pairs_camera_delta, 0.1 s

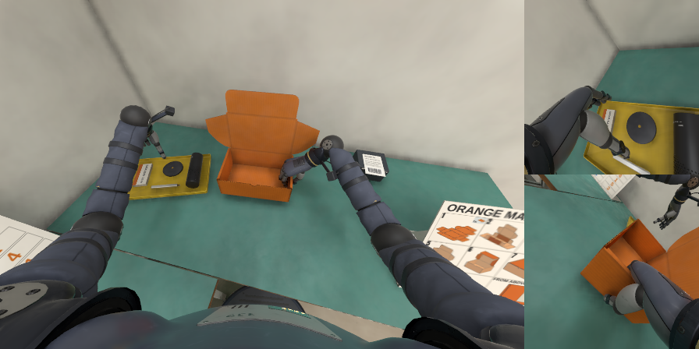R 109 38 706, -7 60 80, -100 1 -9, 3, tips 15 38 123, 18 57 125, 4 55 125, -12 52 121, -28 55 109. L -426 -105 707, -1 62 78, 71 55 -44, 96, tips 15 12 123, 21 -103 125, 4 -106 125, -13 -106 121, -27 -101 104. Base. Head 5 52. Camera 630, 0 -62 -78

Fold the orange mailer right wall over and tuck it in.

R: position x=+9 y=+5 z=+10 rotation rx=+0.0 ry=-0.9 rz=-1.2 grip=-3 thumb thumb_x=+1 thumb_y=+30 thumb_z=-15 index index_x=+1 index_y=-19 index_z=-9 middle middle_x=+0 middle_y=-6 middle_z=-3 ring ring_x=+1 ring_y=-4 ring_z=-2 little little_x=+0 little_y=+1 little_z=+0 | L: position x=+8 y=+18 z=+29 rotation rx=+0.0 ry=+0.3 rz=+0.4 index index_x=+1 index_y=-2 index_z=+0 middle middle_x=+0 middle_y=+0 middle_z=+0 ring ring_x=+0 ring_y=+0 ring_z=+0 little little_x=-1 little_y=-3 little_z=-2
